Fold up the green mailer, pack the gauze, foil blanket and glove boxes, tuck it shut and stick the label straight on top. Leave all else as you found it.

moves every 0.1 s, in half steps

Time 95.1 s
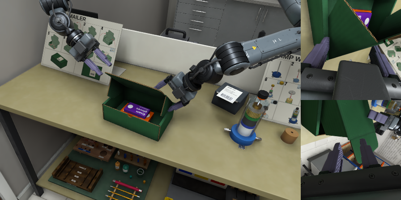C538 R470600415575556464566430528038e404519504 L523625408442576527432436534088e632550410

R501482473481486500500
R501494492
hold
R497502501
hold
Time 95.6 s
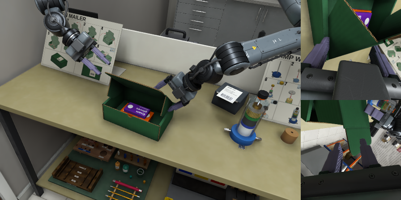C538 R470598411577553464564433538038e404520502 L523625408442576527432436534088e632550410

R499502502501502498481
R497508495508506496500
R496516488512508496500
R512518483509506497500
R529516484508504496500
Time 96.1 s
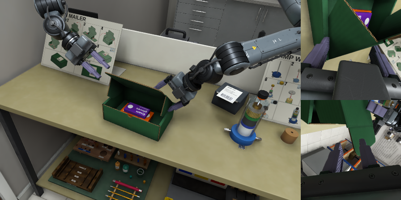C538 R471600409577553464563429531029e405522499 L523625408442577527432436534088e632550410

R530514485513510494500
R522514484520516490500
R511516487530520487500
R499518489537524483500
R495520490542528481500 L500518506501500503500
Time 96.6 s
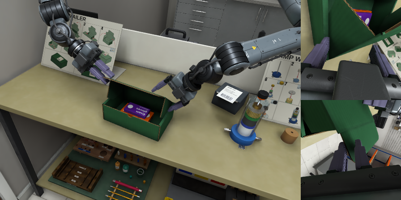C538 R476604405577553464558418504021e406526494 L523625408442577527431436534088e632550410

R495524490545534479500
R494528492558542473500e506514489
R498534493568546466500e508518482
R501534496568544468500
R504528499557538475500
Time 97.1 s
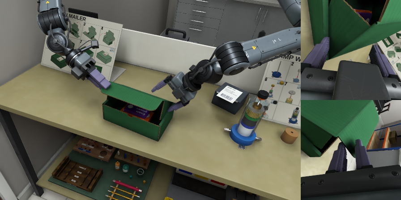C538 R474612402577553464526422442022e408531490 L523625408442577527431436534088e632550410

R506516502534524486500 L500518506
R506506502
R506502502503502499500
hold
R506502502501500498525
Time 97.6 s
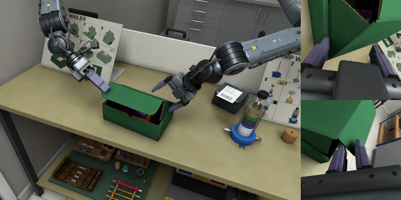C538 R474614402576553464515431429021e408532490 L523625408442577527431436534088e632550410

hold
hold
hold
hold
hold
hold
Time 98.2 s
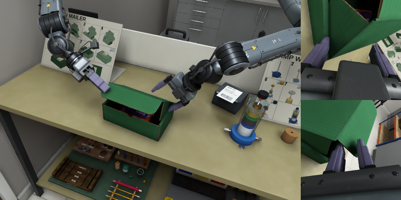C538 R474614401577553464514431429035e408532490 L523625408442577527431436534088e632550410

hold
hold
hold
R499498504497496503500
R485482514477484511500
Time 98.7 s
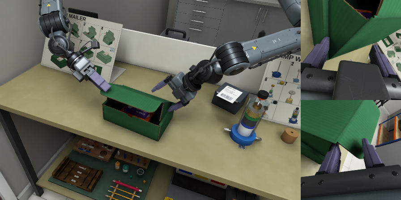C538 R474613402577553464517428432047e408532490 L523625408442577527431436534088e632550410

R467466523457470521500
R456454523444458534500
R461448510440450541500
R475448473449448552500
R489452437459448566500e506462439
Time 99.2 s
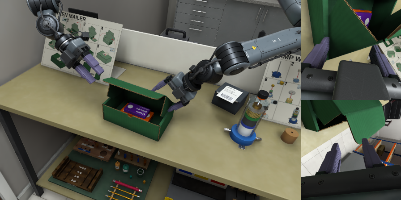C538 R465600401569565467565425489046e405522494 L523625408442577527431436534088e632550410

R501454422463450572500e513460411
R508460427465450573500
R526474437465452573500
R544486443465452573500
R564502454465452573500
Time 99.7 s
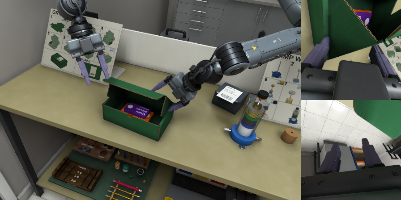C538 R472593382530588464589489545046e412513471 L523625408442576527431436534088e632550410

R578510463463452572500e556480403
R587516468463452572500
R585514467466454571500
R577512471469458561500
R562510479473466550500
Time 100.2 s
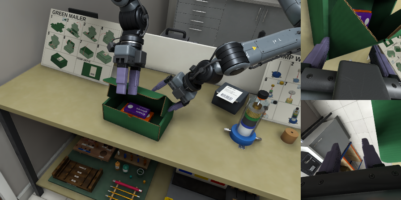C538 R494596373495580440548554569046e431511444 L523625408442576527431435534088e632550410

R539512503483482530500
R521514524e523504482 L500520506
R507528523 L500520506500500500500
R502542511503500499500 L500522506
R506556519508498496500
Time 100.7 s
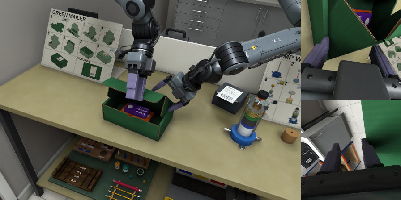C538 R498602375491576436539562568044e438514439 L523625408442577527431436534089e632550410

R511560531515498494500
R518562548532496486500 L500522506500500500500
R524564561549494479500e499514504
R526562561557494475500e504514499 L495528503496496486500
R521558549555496474500e507518498 L491536503492494474500
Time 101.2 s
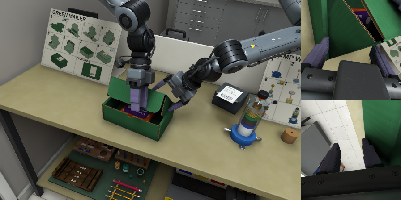C538 R503618384506593464543530585046e439519439 L523625409446580525429440538089e631550410

R509556524543496479500 L487540506487496464500
R506556515530496485500 L489540509486496461500
R500552506523498489500 L489540507486496466500
R497544501520498492500 L491538508487498475500
R493522489513498494500 L491536508490500480500
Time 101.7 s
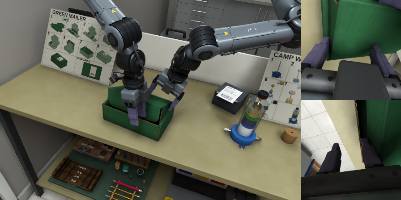C538 R503631383517598487543505590045e443526438 L521629409471595513415468542090e614547405

R486504478505500497500 L494534506492500485500
R487498483 L496528507495500490500
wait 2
R497500501
L498522506501502503500
hold
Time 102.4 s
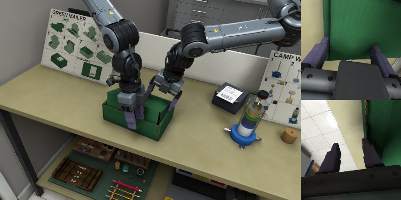C538 R501631380517598488543504590046e445527437 L521630409478597510413475542090e608546404

R497500503
R496502505
hold
hold
hold
R489468502503500505500
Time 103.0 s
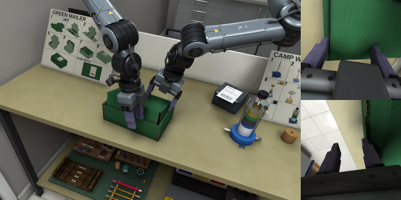C538 R501631380517598488543504590046e445527437 L521630409478597510413475542090e608546404

R478438508508500509500e494450492
R466428526511502512500e484444499 Le501506503
R456438555511502516500
R450458578511500516500
R454480592512500515500
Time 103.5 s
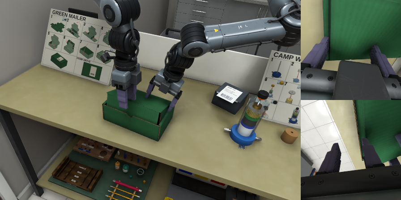C538 R491615391505600495543502590046e438515439 L521630409478597510413475542090e608545404

R474502588509500511500
R497516573504500506500
R511524561e494510506 L498514506
R516524547 L503506505
R513516525 L510494501
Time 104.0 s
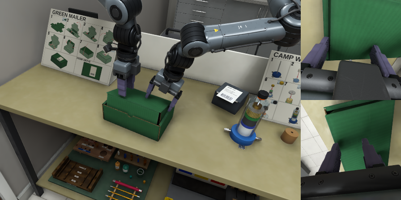C538 R490618409500600499543501590046e434516443 L521630409478597510413475542090e608545403

R503510509 L520480496
R502510501 L533464484
R501514498 L541456474499504502500
R499526496 L539466460494528500500
R496538494 L528482448489552501500
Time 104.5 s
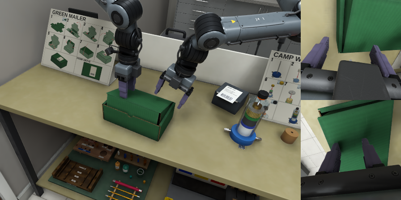C538 R490622410500600499543501590047e434518443 L530621404478597511418475551090e617540402

R496546492 L523488438485564501500e499458485
R497546495502500501500 L526488435485568501500e497454484
R499538497 L526486435485570501500e496458486
R500528500 L525488439483566501500e496460488
R501522503 L519490449485556501500e496470492
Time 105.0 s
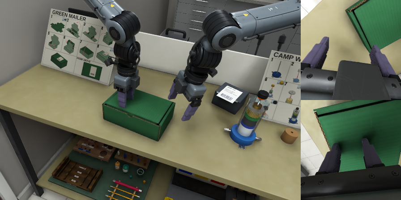C538 R490632408500600500543500590047e437524442 L537618386483598509464485592090e616528398

R501518503 L515492461489544501500
R501516503 L510496478494524500500
R501516503 L503500492498508499500
L501502503
hold
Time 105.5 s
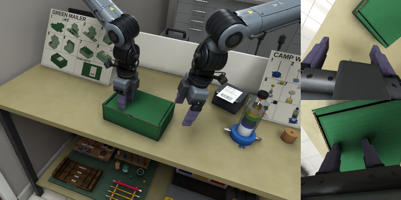C538 R490633408500600501543499590046e437525442 L538616381484598507485490598090e616526397

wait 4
L503502503
hold
hold
hold
R503496505497500501494 L503500503500500500460
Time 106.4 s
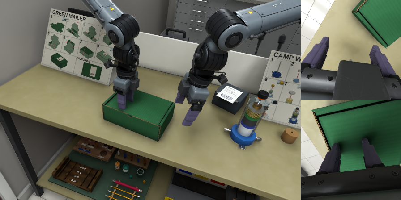C538 R490633408500600501543499590046e437525442 L539616381484598507485490598090e616526397

R505478504497496501500 L503500503500500500460
R513454498497470501500 L500500500500500500460
R524440491496440499500
R544442494495420496500e512454483
R565452503489414494500e517458482 L501502503500500500460
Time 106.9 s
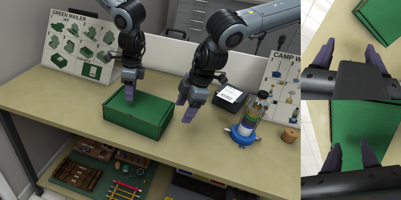C538 R495622408502600498505502600040e438517440 L539616381484598507485490598061e616526397

R591472512479416487500e515480488 L501500503500500500467
R614494519473420480500e509504492
R625508525468424475500e509526497
R629512524467424472500e509532497
R631514525467426472500
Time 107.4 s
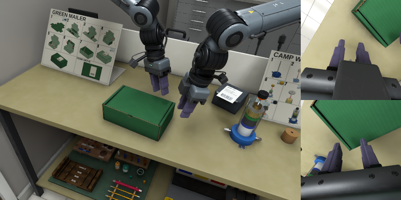C538 R526620413528594482438532572040e442518437 L539616381484598507485490598028e616526397

R631512525467426472500
R631512525467426472500
R629514524467426472500e547542484
R629514524468426470500e562538479
R627514524469428473500e573536478
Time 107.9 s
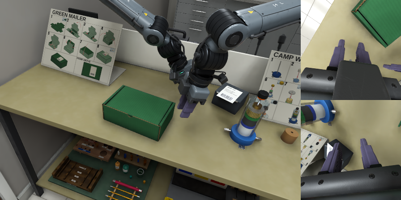C538 R562623420562578488422563504040e454529433 L539616381484598507485490598028e616526397

R619512523471432473500e581534479
R609510520472438476500
R597510518475444479500
R583510515479452482500 L500500500
R550506508487472487500
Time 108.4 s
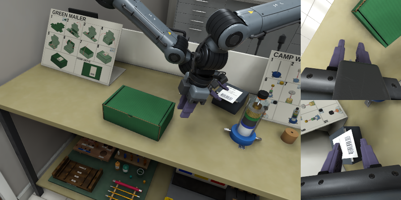C538 R590626426577562512451571449040e477537429 L539616381484598507485490598028e616526397

hold
hold
hold
hold
hold
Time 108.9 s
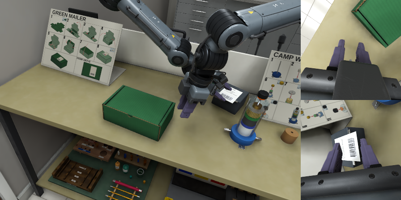C538 R592626426578561514454571446040e478537429 L539616381484598507485490598028e616526397

R500500500 L499500497
R503500499
hold
hold
hold
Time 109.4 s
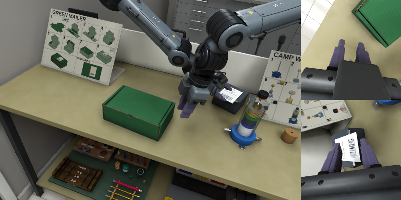C538 R593626426578561513454571446040e479537429 L539616381484598507485490598028e616526397

R504520508
R509538518
R515534524
R515518518
R509506510
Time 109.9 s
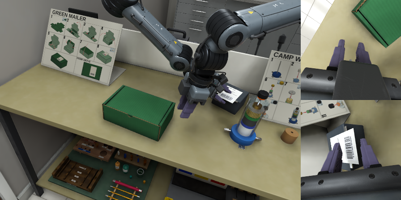C538 R596633430578561513454571446040e482543430 L539616381484598507485490598028e616526397

R503502503
hold
hold
R500500500500500500460
hold
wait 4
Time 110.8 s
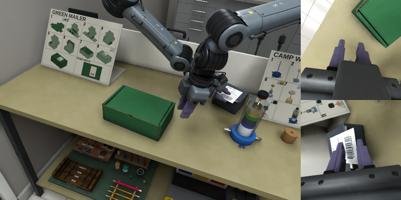C538 R596633431578561513454571446019e482543431 L539616381484598507485490598028e616526397

hold
hold
R498512499499500504500
hold
hold
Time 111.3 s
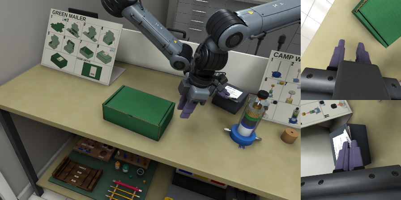C538 R596631431579560514455572448005e481543431 L539617381484598507485490598028e616526397

R503500503
R508486509
R511474512e506474489
R512456515e504466487
R517438518e501460485
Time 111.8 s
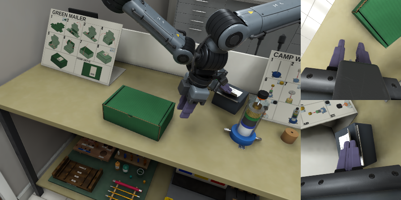C538 R598624433578561513453571447000e481538429 L539616381484598507485490598028e616526397

R514430515
R496420507
R473422497498498499500
R436452485497494501500
R403482476497490501500
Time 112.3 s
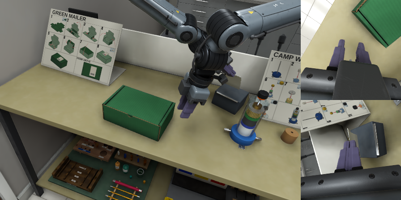C538 R593606434577562514454570445000e473525426 L539616381484598507485490598028e616526397

R386498470497490503500e420458513
R384500469497490503500e425456517
R386500470497490501500e427460522
R385500472497490501500e425474529
R385502472497490503500e427484535
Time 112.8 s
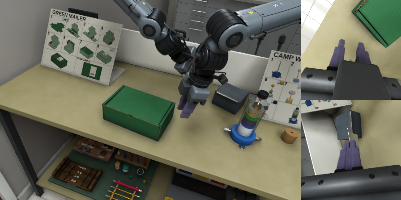C538 R561605425575564519458567439000e451514432 L539616381484598507485490598028e616526397

R386502470497490503500e430490540
R386500468497490503500e435490542
R386502470497490503500e445490538
R386502470497490503500e451492538
R389500471497490501500e463484528
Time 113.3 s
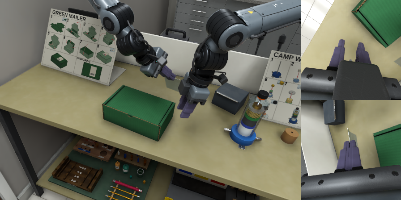C538 R529606417571567523462564433000e433511443 L539616381484598507485490598028e616526397

R401500475497490501500e473488525
R415500478497492503500e478492516
R426502481499494502500e485496512
R434502482499494502500e490500509
R460502488e496502507
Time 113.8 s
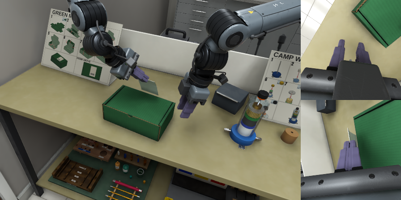C538 R505606411568568527467562429000e428509448 L539616381484598507485490598028e616526397

Re497502501
hold
R502500501
hold
hold
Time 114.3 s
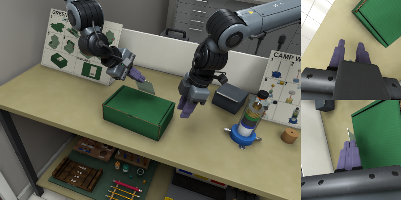C538 R504606410568568527467562429000e427510448 L539616381484598507485490598028e616526397

R499520497
R496538492
R494542487
R490536480
R487536475
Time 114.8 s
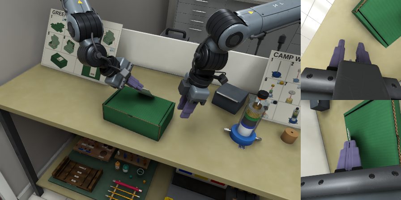C538 R502614408568568528467562429000e431514445 L539616381484598507485490598028e616526397

R489536475
R491540478
R492540480
R492538485
R495532490
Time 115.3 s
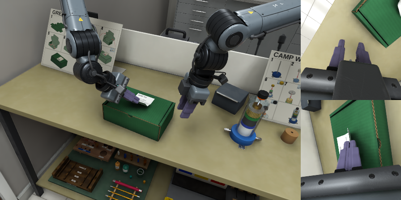C538 R500624402568568528467562429000e437522441 L539616381484598507485490598028e616526397

R496520494
hold
hold
hold
hold
hold
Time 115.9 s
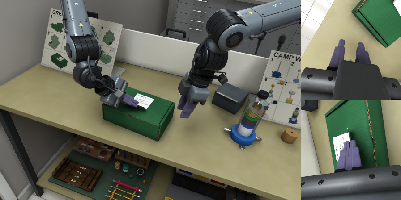C538 R499627401568568527467562429000e438523440 L539616381484598507485490598028e616526397

R502500501500500500524 L478502526498508499500
L457504553497518501500
R500500500 L442506573495524503500
L439506581495526503500e451504500
L433506585495528503500
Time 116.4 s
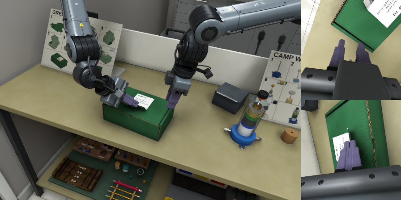C538 R499627401568568527467562429000e439523440 L527618396484599507501493600028e608528397

L431506585495528503500
L433522581495524503500
L437538569495520503500
L453550545497514501500
L470552521
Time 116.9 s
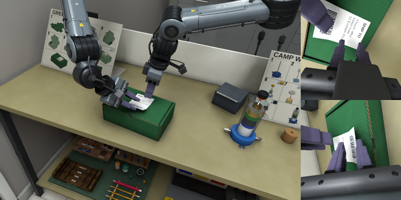C538 R499627401568568527467562429024e439523440 L510625415484599506522498597028e590534401

L485540506500502500500
L497528501
L500518500
R498498499 L500514500
R485486495 L500508500
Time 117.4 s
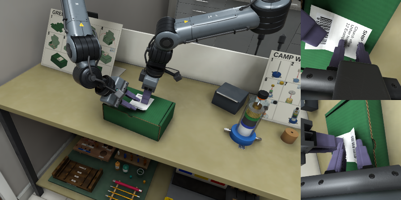C538 R499627401568568527467562429024e439523440 L508632416484599506523498597028e587538403

R468470489
R448458491
R430454500e470470521 L500504500
R414460517e460472531 L497494497
R404468533500500500500e453476539 L494484487
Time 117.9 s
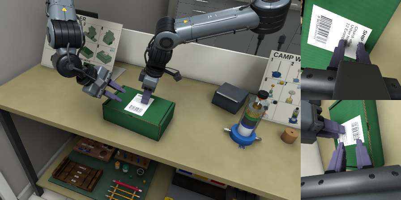C538 R483616401568568527467562429024e431516445 L508632415484599506523497597028e587537403

R402472541e454482542 L480486459
R405474538e464488538 L469496435
R420478532e473492529 L476506447
R441484524e485492520 L489514475
R470492515 L498518493
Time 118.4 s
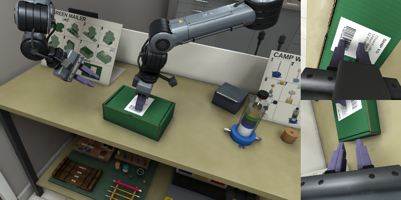C538 R460610410568568527466561429024e422512454 L503632404484599506523497597028e582536404

L501514498
L501508498
L501506498
L501496498
L500484500
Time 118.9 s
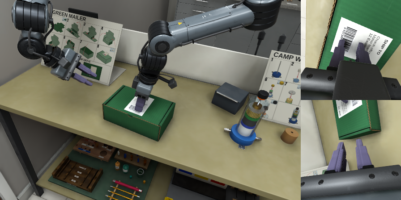C538 R459610411568568527466562429024e422512455 L503633404484599507523497597028e582536404

L500482500
hold
hold
hold
R500500500500500500540 L503468499500500500540e505480491
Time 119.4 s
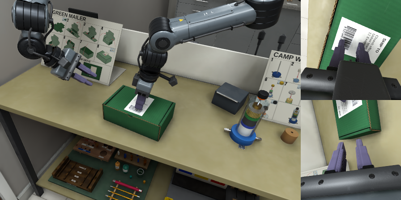C538 R459610411568568527466562429024e422512455 L503630404484599506523497597028e582535403

R500500500500500500540 L508436496500500500540e517460482
R501500498500500500540 L529420484500500500540e538452475
R500500500500500500540 L553424474500500500540
R502500501500500500540 L573436465500500500533
R500500500500500500535 L580450462
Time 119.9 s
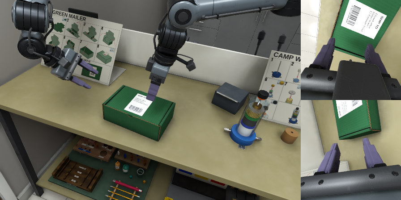C538 R459610411568568527466562429057e422512455 L516610398484599506523498597068e595524397

L572464467
L553474476
L528488486
hold
L500500500
